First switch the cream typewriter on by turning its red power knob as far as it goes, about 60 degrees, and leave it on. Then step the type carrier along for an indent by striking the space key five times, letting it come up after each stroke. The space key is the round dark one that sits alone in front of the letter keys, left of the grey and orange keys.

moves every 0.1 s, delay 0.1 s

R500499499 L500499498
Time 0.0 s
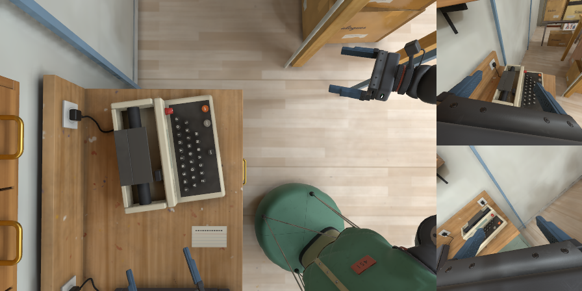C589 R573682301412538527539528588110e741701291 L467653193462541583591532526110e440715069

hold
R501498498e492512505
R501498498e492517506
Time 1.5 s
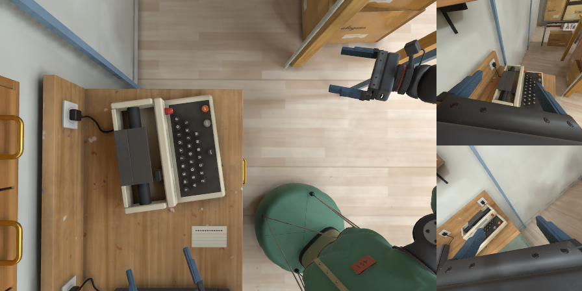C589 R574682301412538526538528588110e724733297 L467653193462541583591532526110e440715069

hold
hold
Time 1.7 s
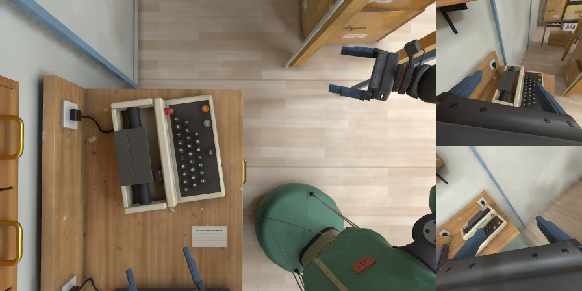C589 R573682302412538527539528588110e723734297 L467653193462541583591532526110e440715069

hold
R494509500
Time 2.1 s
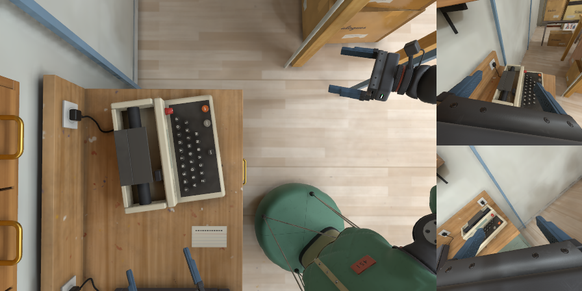C589 R573683301412539527539528588110e723735298 L467653192462541583591532526110e440715069

R473535499502498499493
R466540497503498498500
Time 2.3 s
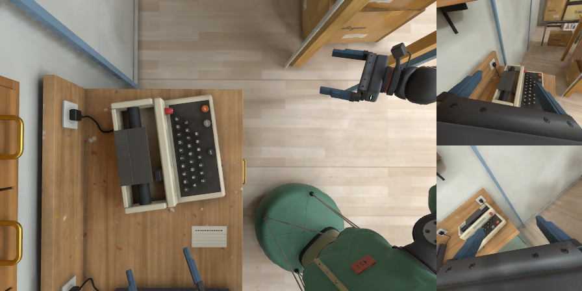C589 R569689302412539526538527588110e720738298 L467653193462541583591532526110e440715069

R462540496503498498483
R460536494503497498500
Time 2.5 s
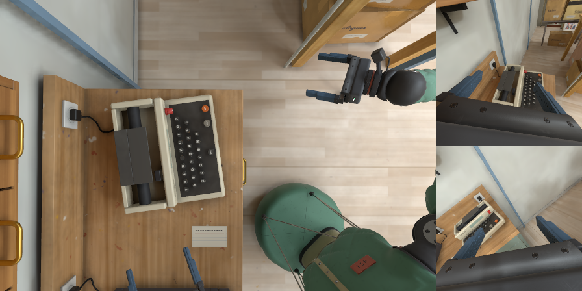C589 R561697302412540525537525590103e714744299 L467653193462541583591532526110e440715069

R457534493503496497489
R456529491504496496500
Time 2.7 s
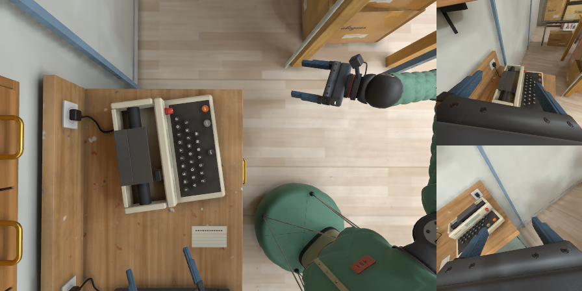C589 R553706301412541524536523591093e706751299 L467653193462541583591532526110e440715069

R452527488505496496487
R451521486505496496500
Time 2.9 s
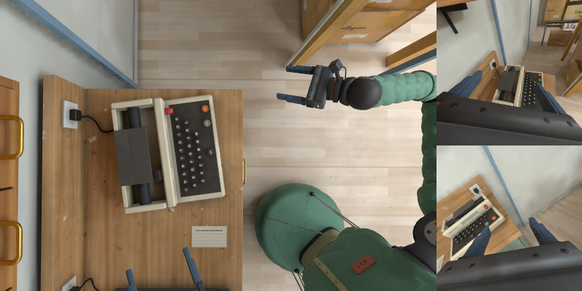C589 R544712299412542523533519592082e696756301 L467653193462541583591532526110e440715069

R449518485505495496487
R449512484506494495500
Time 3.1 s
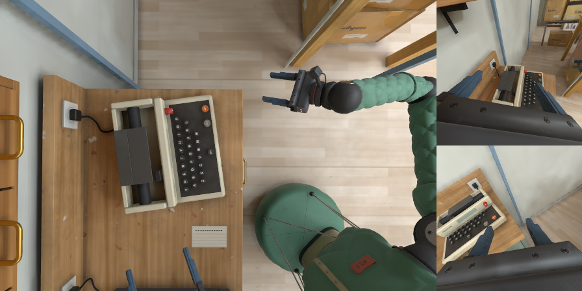C589 R531718296413545521530514594059e679762302 L467653193462541583591532526110e440715069

R448509483507493494486
R448505482508493494500
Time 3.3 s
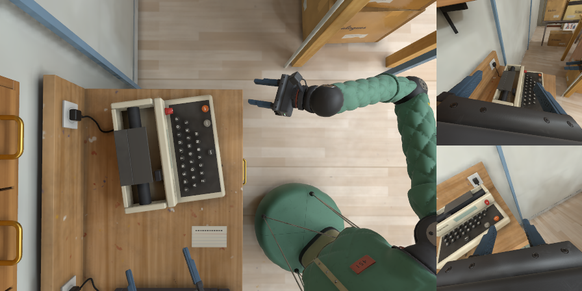C589 R519721293414547520526508596046e667763303 L467653192462541583591532526110e440715069

R449502482508493494488
R448500481509491492500
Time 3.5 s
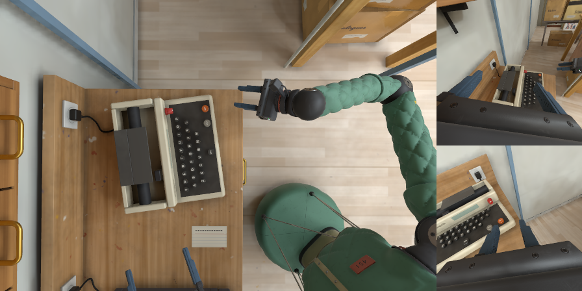C589 R509722289415550518522502598032e654763304 L467653192462541583591532526110e440715069

R449500483510490491500
R451501485510489491500
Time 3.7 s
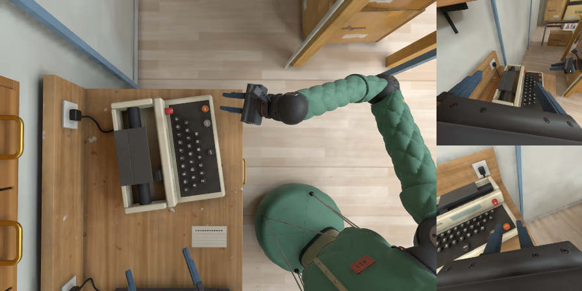C589 R497722286417554516515494599030e642759305 L467653192462541583591532526110e440715069

R454503487511489491500
R462505490511490491500
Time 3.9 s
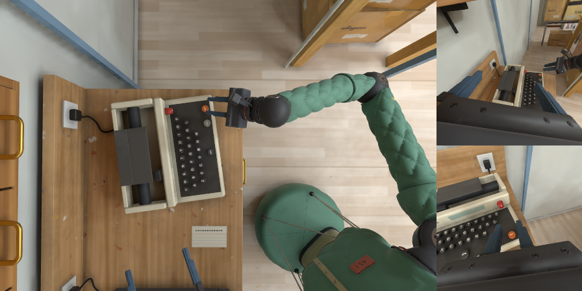C589 R489723283419557514509488599030e636757305 L467653192462541583591532526110e440715069

R469507494510491492500
R478508498508492493500
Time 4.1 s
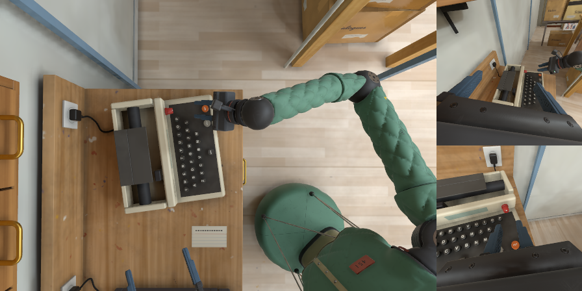C589 R480724281422562513500480598030e628753305 L467653192462541583591532526110e440715069

R485507499506493495500
R491506500504495496500
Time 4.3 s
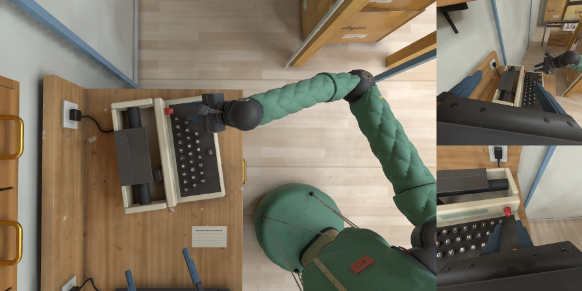C589 R475727280425565512493474596030e622750305 L467653192462541583591532526110e440715069

R495504501503497498500
R498502500
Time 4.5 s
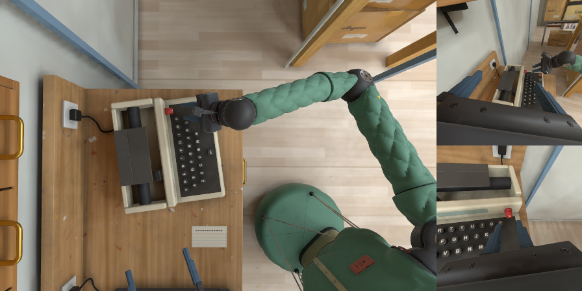C589 R472728280427567512489471595030e620749305 L467653192462541583591532526110e440715069

hold
R501499500500500500500
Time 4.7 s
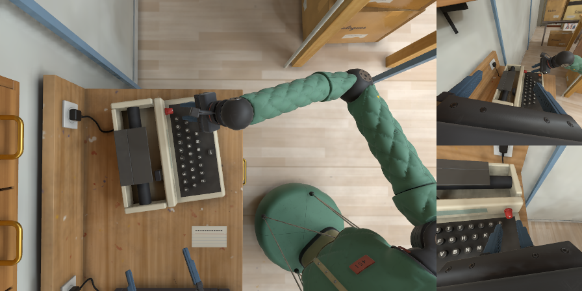C589 R471729280427567512487470594030e620749305 L467653192462541583591532526110e440715069

hold
R501499500
R497504501500500501500
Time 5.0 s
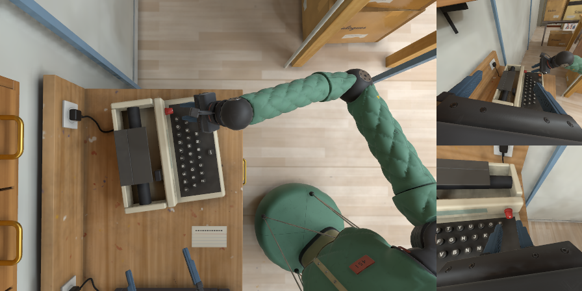C589 R471729281427567512487470594030e620749305 L467653192462541583591532526110e440715069

R492511503500499503500
R484518505499498505500
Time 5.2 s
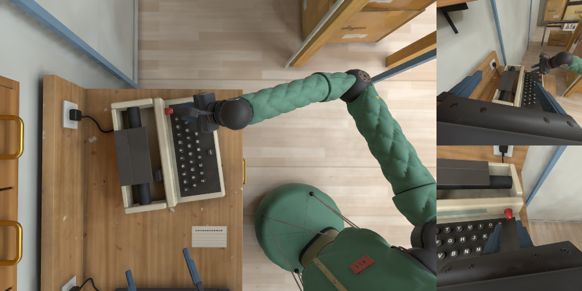C589 R469732281426566511487470594030e620750304 L467653192462541583591532526110e440715069

R480520505499498507500
R481518503
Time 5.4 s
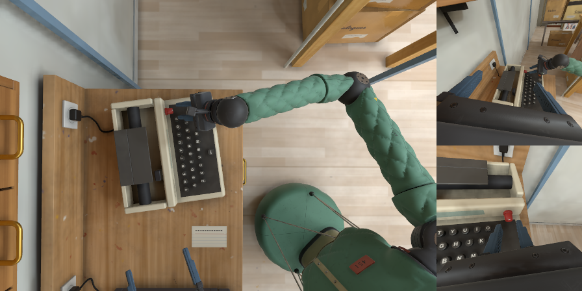C589 R465736282423563509487470595030e619754302 L467653192462541583591532526110e440715069

R486513502500499502500
R490506501
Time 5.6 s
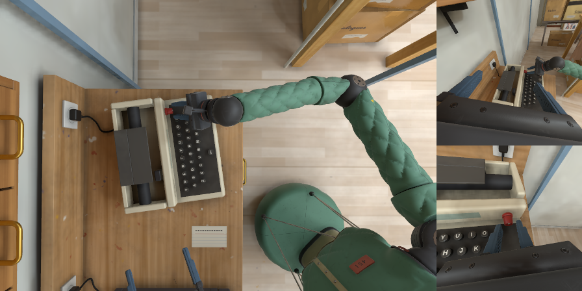C589 R461739283422562509487470594030e618756301 L467653192462541583591532526110e440715069

R494504500500500501482
R498501500
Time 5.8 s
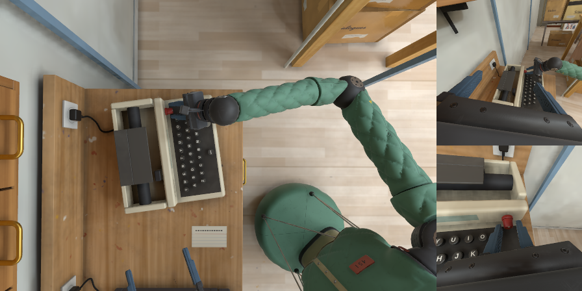C589 R460740283422562509487470594030e617756301 L467653192462541583591532526110e440715069

R500501501
R501499501
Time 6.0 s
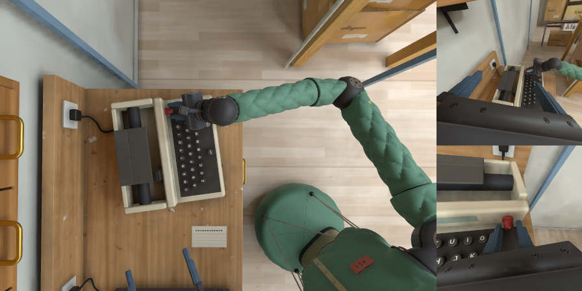C589 R460741283421561509487470594030e617756300 L467653192462541583591532526110e440715069

hold
hold
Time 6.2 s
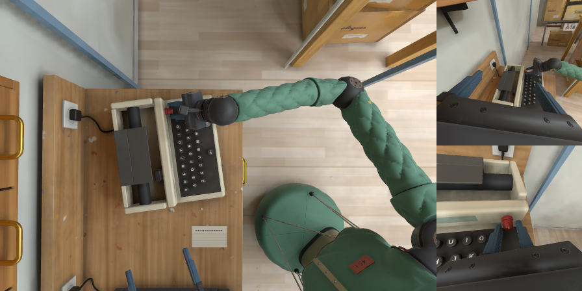C589 R459741283421561509487470594028e617756300 L467653192462541583591532526110e440715069

hold
hold
R501498501500500500492
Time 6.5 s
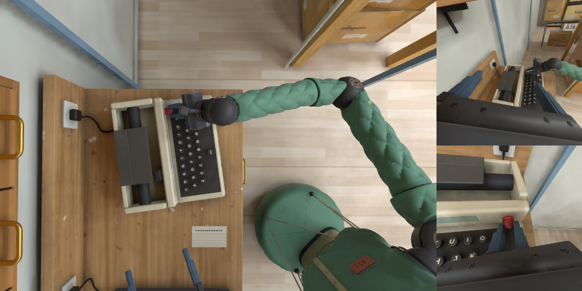C589 R459741283422561509487470594020e617756300 L467653192462541583591532526110e440715069

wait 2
R501498501494501499500
R501498501487501498500
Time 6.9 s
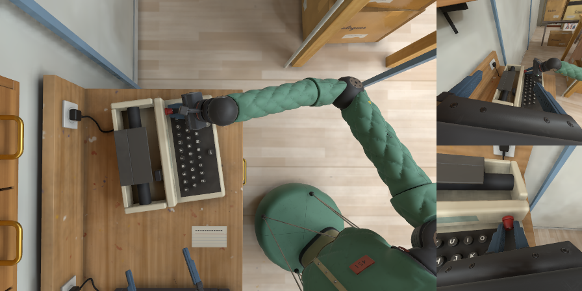C589 R459741283422562508486470595020e616756300 L467653192462541583591532526110e440715069

R501498500482501498500
R501498500481501498500
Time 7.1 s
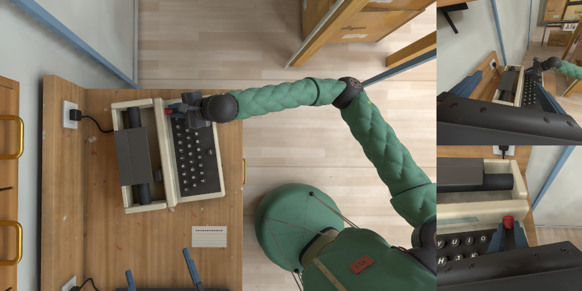C589 R459741283423563503486478597020e616757300 L467653192462541583591532526110e440715069

R501498501480501498500
R501498501480501498500
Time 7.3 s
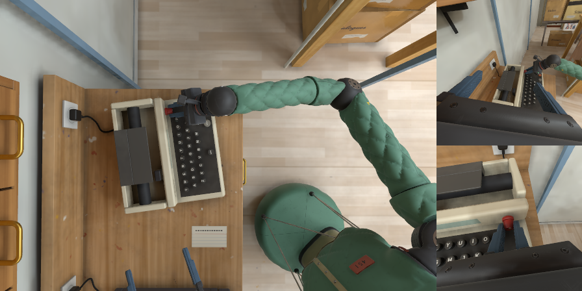C589 R459741282424565494486492599020e615758299 L467653192462541583591532526110e440715069

R501498501480501497500
R501498501481501497500
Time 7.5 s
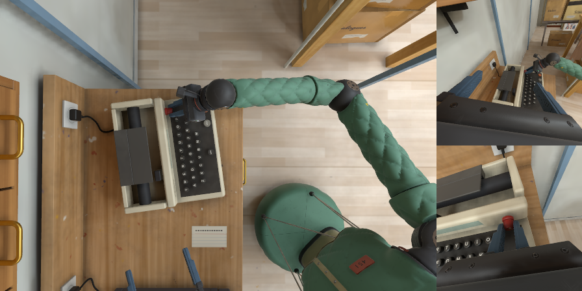C589 R460741282425564482486511598020e614760297 L467653192462541583591532526110e440715069

R501498501480501497500
R501498501480501498500 L502498500
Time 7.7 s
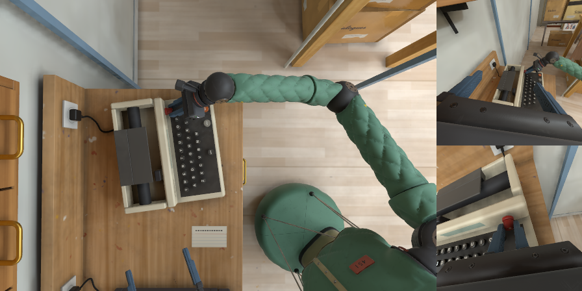C589 R460741282427563473486525596020e613762296 L467653192462541583591532526110e440715069

R501498501480501498500
R501498501480501497500
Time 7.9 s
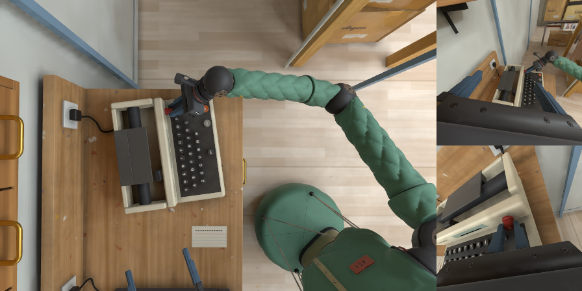C589 R460741282428560466486535593020e613763295 L467653192462541583591532526110e440715069

R501498501481501497500
R501498501481501497500
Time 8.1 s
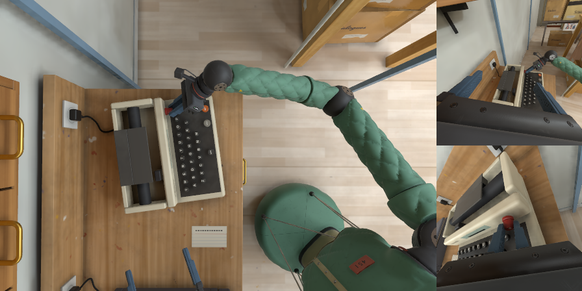C589 R460741282429556458487549586020e612765293 L467653192462541583591532526110e440715069

R501498501482501497500
R501498501485501498500
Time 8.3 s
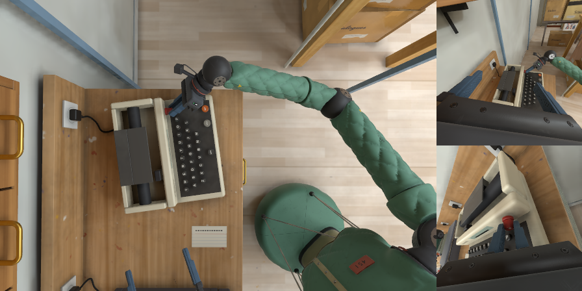C589 R460741282430551450488561579020e611767292 L467653192462541583591532526110e440715069

R501498501490502499500
R501499501492502498510
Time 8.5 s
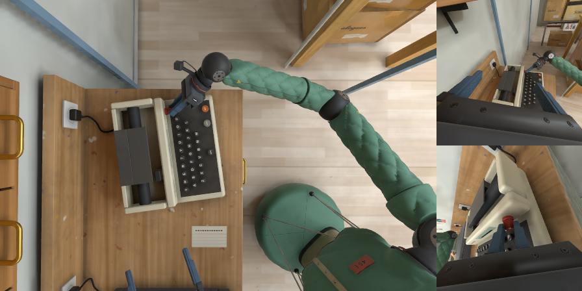C589 R460741282431546445489569571020e610769290 L467653192462541583591532526110e440715069

R501499501494501498500
hold
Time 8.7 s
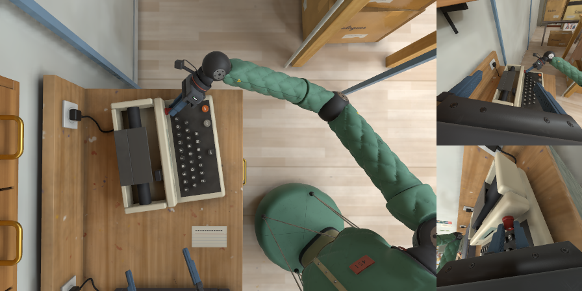C589 R460741282431544443490573568020e610770289 L467653192462541583591532526110e440715069

hold
hold
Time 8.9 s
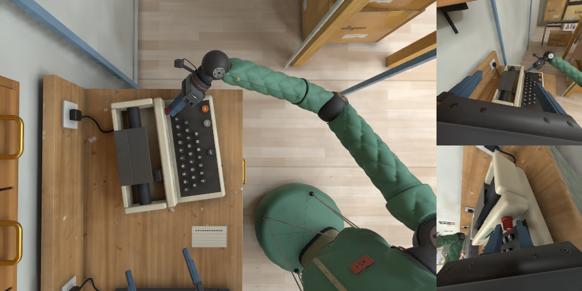C589 R460741282431543442491575566030e610770289 L467653192462541583591532526110e440715069

hold
hold
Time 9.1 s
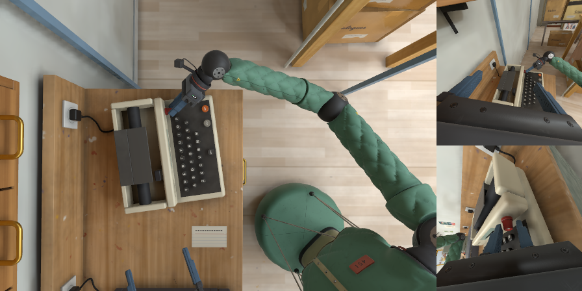C589 R460741282431543442491575566030e610770289 L467653192462541583591532526110e440715069

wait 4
R503497500
R503496500
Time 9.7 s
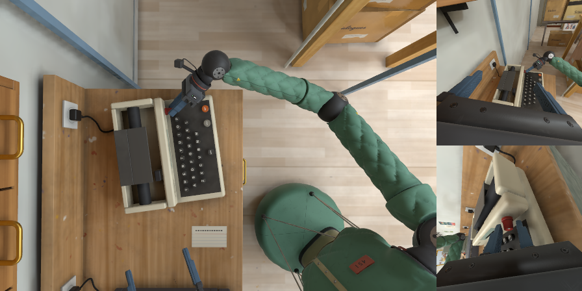C589 R460741282431543442491575566030e610770289 L467653192462541583591532526110e440715069

hold
hold
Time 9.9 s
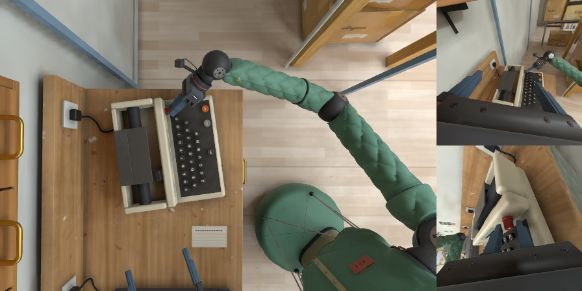C589 R460740282431543442491575566030e610770289 L467653192462541583591532526110e440715069

hold
R508495503
R515491506
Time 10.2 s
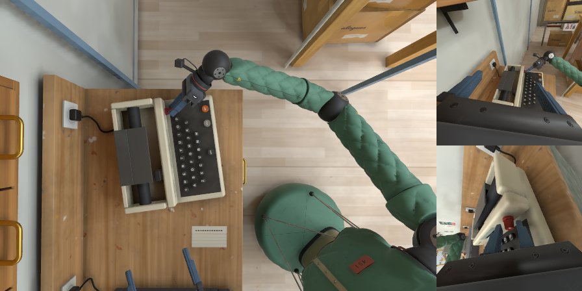C589 R460740282431543442491575566030e610770289 L467653192462541583591532526110e440715069

R521488503505502500500
R523488496511503499489
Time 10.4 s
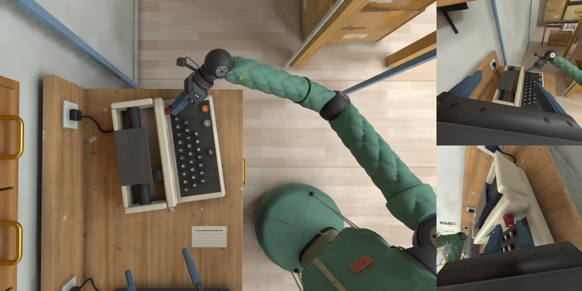C589 R462739283431543442492575566030e612770291 L467653192462541583591532526110e440715069

R525489486515504497500
R526490479517504497479e516489512
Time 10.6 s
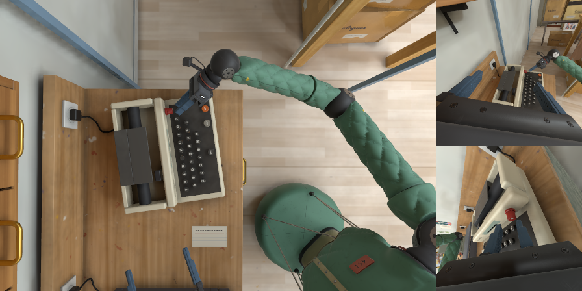C589 R467737283430547447494570571030e616768293 L467653192462541583591532526110e440715069

R526492472518504497500e514490510
R525493468517504497492e510490509
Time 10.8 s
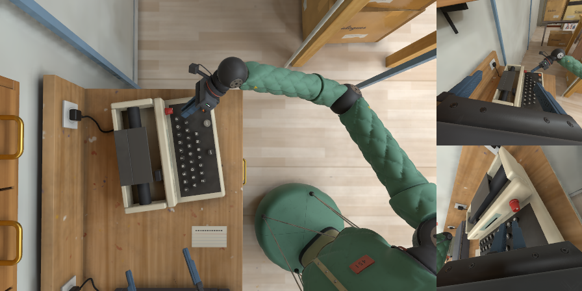C589 R472735278429555456498561579008e621766296 L467653192462541583591532526110e440715069

R525494465518504497500e508488509
R524496465517504497500e503489507
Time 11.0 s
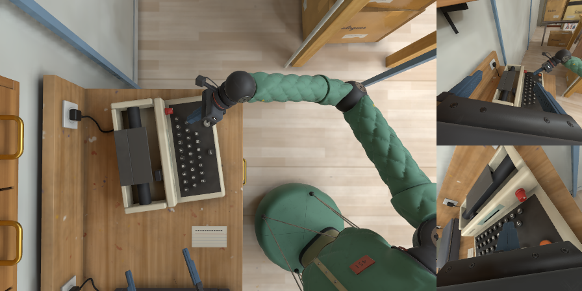C589 R477734272429562465501550587000e624764298 L467653192462541583591532526110e440715069

R523497465517504497500
R522500466517504496500
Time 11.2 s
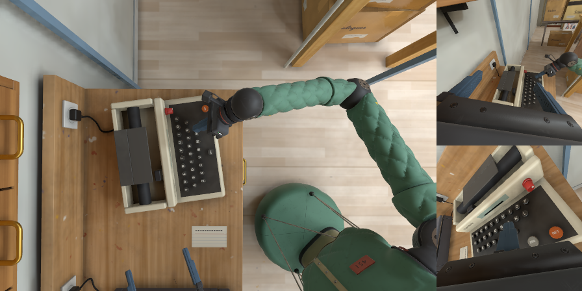C589 R482733265430567476505539592000e626761300 L467653192462541583591532526110e440715069

R520502469518505496500
R518504474518505497500
